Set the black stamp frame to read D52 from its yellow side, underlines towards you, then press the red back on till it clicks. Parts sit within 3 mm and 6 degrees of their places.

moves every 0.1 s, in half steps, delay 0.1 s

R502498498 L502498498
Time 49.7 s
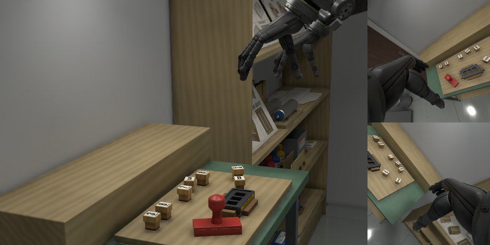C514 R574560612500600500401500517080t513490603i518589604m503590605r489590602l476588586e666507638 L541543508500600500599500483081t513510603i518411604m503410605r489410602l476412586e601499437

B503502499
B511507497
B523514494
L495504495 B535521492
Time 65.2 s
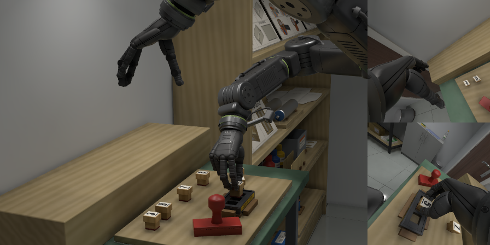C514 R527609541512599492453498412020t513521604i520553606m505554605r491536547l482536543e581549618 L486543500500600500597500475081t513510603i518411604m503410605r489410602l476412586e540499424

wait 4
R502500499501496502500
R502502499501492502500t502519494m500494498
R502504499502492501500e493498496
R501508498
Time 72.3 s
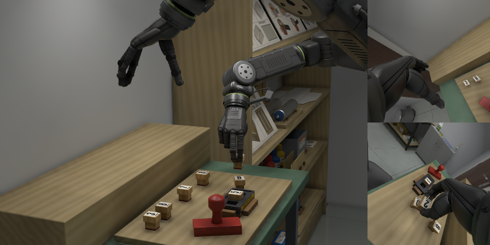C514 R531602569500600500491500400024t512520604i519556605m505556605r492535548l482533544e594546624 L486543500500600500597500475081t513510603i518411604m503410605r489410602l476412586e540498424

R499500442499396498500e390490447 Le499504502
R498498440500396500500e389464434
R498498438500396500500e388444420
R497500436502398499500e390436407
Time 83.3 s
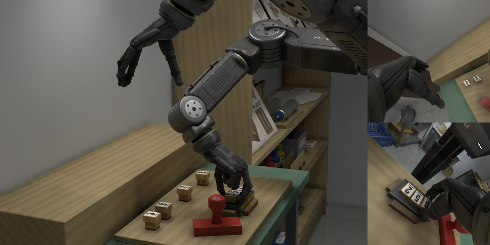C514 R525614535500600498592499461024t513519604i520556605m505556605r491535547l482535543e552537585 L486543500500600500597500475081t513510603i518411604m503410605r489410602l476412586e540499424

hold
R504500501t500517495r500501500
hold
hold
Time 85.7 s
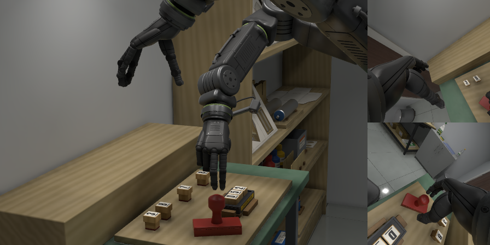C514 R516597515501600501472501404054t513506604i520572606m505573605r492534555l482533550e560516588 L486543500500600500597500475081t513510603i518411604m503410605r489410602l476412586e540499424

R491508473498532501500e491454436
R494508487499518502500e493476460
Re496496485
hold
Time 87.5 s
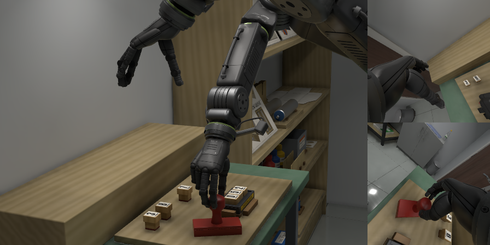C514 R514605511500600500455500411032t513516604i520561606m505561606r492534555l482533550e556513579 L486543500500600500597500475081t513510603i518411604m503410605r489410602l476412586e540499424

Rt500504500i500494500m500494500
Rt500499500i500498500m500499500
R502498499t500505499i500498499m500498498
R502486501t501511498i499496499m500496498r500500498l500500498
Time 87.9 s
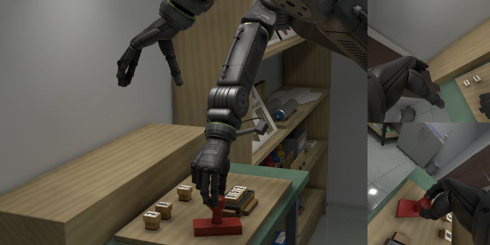C514 R514605511500600500455500411028t513516605i520557606m505557606r492534555l482533550e556513579 L486543500500600500597500475081t513510603i518411604m503410605r489410602l476412586e540499424

R504472501500496500500t501514497i499495498m500494498l501500498
R506450507500482500500r500500497
R511436518500464500500i499493498m499493498l501500498
R519438540500444500500r500500498
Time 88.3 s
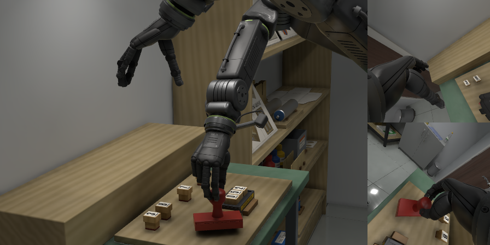C514 R515599511500600500462500408026t513518604i520557605m505557605r492534553l483533547e558516586 L486543500500600500597500475081t513510603i518411604m503410605r489410602l476412586e540499424

R527450563500428500500r500500498l500500498
R533468576500418500500e525586576
R534482582499414498500r500500498l500500498e521570554
R538492581499412498500e513554534
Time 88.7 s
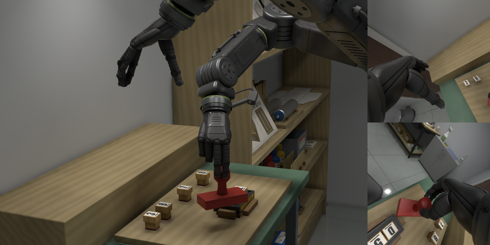C514 R519592522499600501503501400026t513518604i520557605m505557605r492534550l482533545e562530600 L486543500500600500597500475081t513510603i518411604m503410605r489410602l476412586e540499424

R538498581499414498500r500500498l500501498e511540524
R538500581499422498500e511522518
R535502577499432498500e510512514
R529506561501450498500t500512498r500501499l500501499
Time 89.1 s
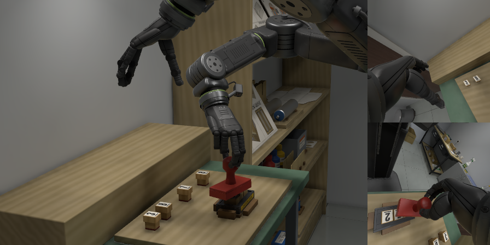C514 R525592535499600500546500411026t513518604i520557605m505557605r492534549l482534543e565534604 L486543500500600500597500475081t513510603i518411604m503410605r489410602l476412586e540499424

R522512542502468499500
R512514522502484499500
R507514511
Rt500513497r499501499l500501500
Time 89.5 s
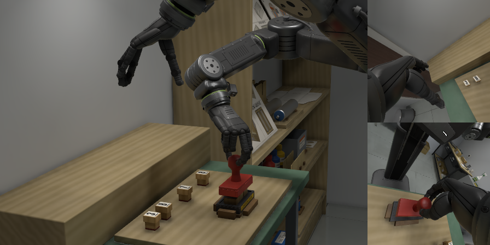C514 R527594541500600500558500419026t513518604i520557605m505556605r492534548l482534543e566536605 L486543500500600500597500475081t513510603i518411604m503410605r489410602l476412586e540499424

hold
hold
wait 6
R501500498501498502500
R501502498501496502500
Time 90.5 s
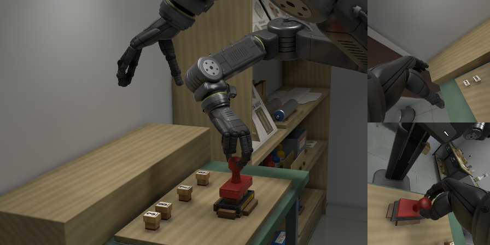C514 R527595541500600500558500419026t512518604i520557605m505556605r491535547l482535543e566536605 L486543500500600500597500475081t513510603i518411604m503410605r489410602l476412586e540499424

R502506499
R502512499501498502500
R502514499
R502516499
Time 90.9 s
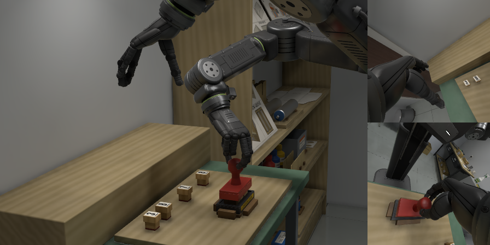C514 R527597541499600500560501420026t512518604i520557605m505556605r491535547l482535543e566537605 L486543500500600500597500475081t513510603i518411604m503410605r489410602l476412586e540499424

R504514499
R502512499
R502508499
R502506499
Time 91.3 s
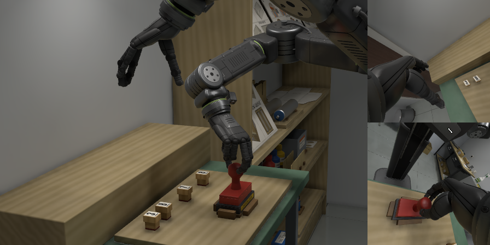C514 R527599541499600500560501420026t512518604i520557605m505556605r491535547l482535543e565538605 L486543500500600500597500475081t513510603i518411604m503410605r489410602l476412586e540499424

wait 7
R502502499t502521494i499491498m500491497r500501500
R502504499t503532488i498485495m500486494
R502506499t503533487m500485493
R502510499i498484495m500484493
R502514499
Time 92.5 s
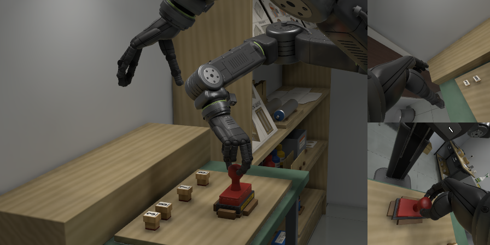C514 R527600541499600500560501420025t512519604i519556605m505556605r491536547l482535543e565538605 L486543500500600500597500475081t513510603i518411604m503410605r489410602l476412586e540499424

R502520499
R502524501
R502526501500500500500
R501526502
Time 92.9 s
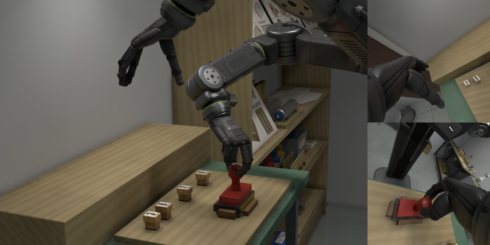C514 R527600541498600500559501420025t512518604i520555605m506556604r491536547l482535543e565539605 L486543500500600500597500475081t513510603i518411604m503410605r489410602l476412586e540499424

R501526502
hold
R501522502
R501516502
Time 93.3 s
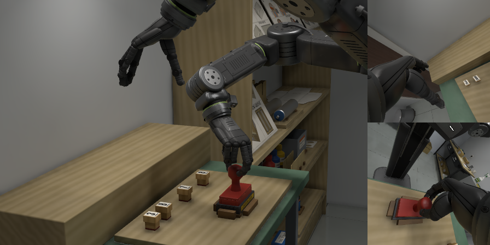C514 R527600541498600500559501420025t512517604i520555605m506555604r491536547l482535543e565539605 L486543500500600500597500475081t513510603i518411604m503410605r489410602l476412586e540499424

R501510502e497498497
R501504502
R502498501
R502494501
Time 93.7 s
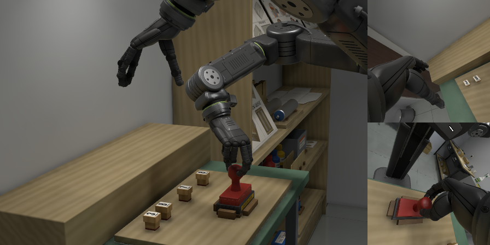C514 R527600541498600500559501420025t512518604i520555605m506556605r491536547l482535543e565538605 L486543500500600500597500475081t513510603i518411604m503410605r489410602l476412586e540499424

R502492499
R502492499
Rt504532488i498483494
hold
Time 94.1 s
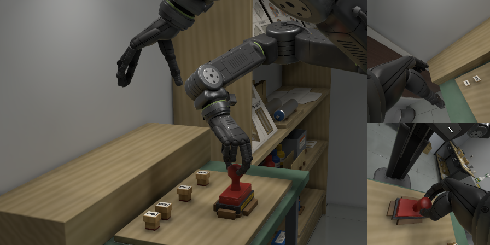C514 R527599541499600500559501420025t512518604i520556605m506556605r491536547l482535543e565538605 L486543500500600500597500475081t513510603i518411604m503410605r489410602l476412586e540499424

hold
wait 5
R502500499
R502504499
hold
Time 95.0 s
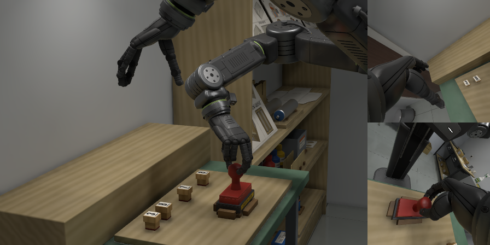C514 R527599541499600500559501420025t513518604i521556605m506556605r491536547l482535543e565538605 L486543500500600500597500475081t513510603i518411604m503410605r489410602l476412586e540499424

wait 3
Rt501517496i498491498m499491497
R502498501t500501500i500499500m500499500
R502496501t500499500i500501500m500501500
R502492501t500499500i500502500m500502500
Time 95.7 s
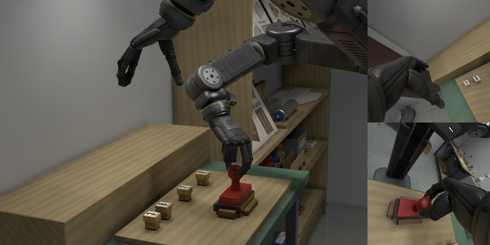C514 R527600541499600500559501420028t513516604i521557606m506557605r491536547l482535543e565538605 L486543500500600500597500475081t513510603i518411604m503410605r489410602l476412586e540499424

R502482499t500499500i500502500m500502500
R502468499t500498500i500502500m500502500
R502446499t500494500i500508500m500508500r500498502l500498502
R504424499t500490500i500513500m500513500r500498503l500499502e506464498
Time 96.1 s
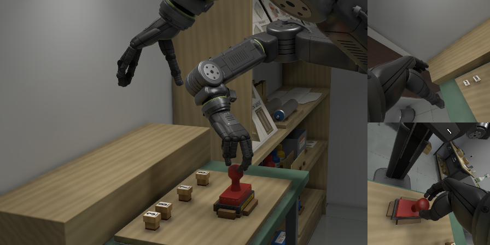C514 R527595541498600500560501420034t512514604i521561606m506561605r491535548l482535543e566536606 L486543500500600500597500475081t513510603i518411604m503410605r489410602l476412586e540499424

R505404505t500487500i499516500m499516500r500499505l500498505e510452499
R506392513t500487500i499515500m499515500r500500504l500500503e518432499
R511392532r500500503l500500502e530424504
R516402552r500499502l501500501e545406505
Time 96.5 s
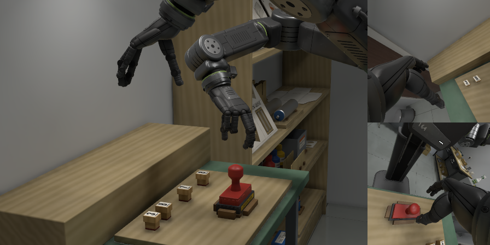C514 R528579543498600500560501420068t512499605i520580606m505580606r491534553l481534547e569527606 L486543500500600500597500475081t513510603i518411604m503410605r489410602l476412586e540499424

R522430575r500500502l501500501e558406507
R526458590r500500502l500500501e561410504
R527482592l500500501e556426501
R522492583l500500501e547438496
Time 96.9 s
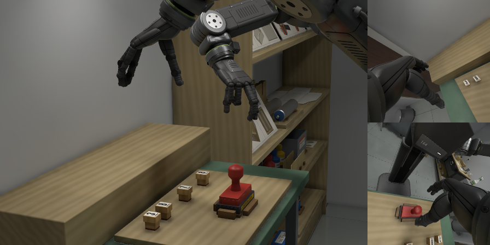C514 R531570556498600500560501420071t512497604i520580606m505581606r492534555l482534549e579512608 L486543500500600500597500475081t513510603i518411604m503410605r489410602l476412586e540499424

R517498564e530452490
R512500544e520464489
R509500525e508478490
hold
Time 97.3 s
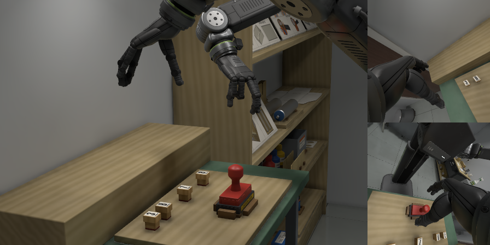C514 R533570565498600499559501420071t512497604i520580606m505581606r492534555l482534549e584505607 L486543500500600500597500475081t513510603i518411604m503410605r489410602l476412586e540499424

hold
hold
hold
hold
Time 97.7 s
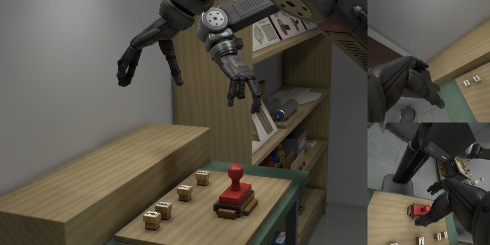C514 R533570565498600500560501420071t512497604i520580606m505581606r492534555l482534549e584505606 L486543500500600500597500475081t513510603i518411604m503410605r489410602l476412586e540499424

hold
hold
hold
hold
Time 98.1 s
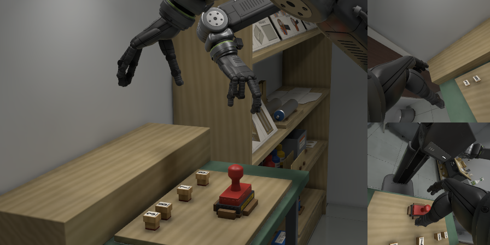C514 R533570565498600500560501420071t512497604i520580606m505581606r492534555l482534549e584505606 L486543500500600500597500475081t513510603i518411604m503410605r489410602l476412586e540499424

hold
hold
hold
hold
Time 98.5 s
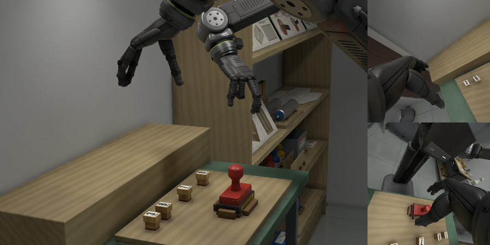C514 R533570565498600500560501420071t512497604i520580606m505581606r492534555l482534549e584505606 L486543500500600500597500475081t513510603i518411604m503410605r489410602l476412586e540499424

done
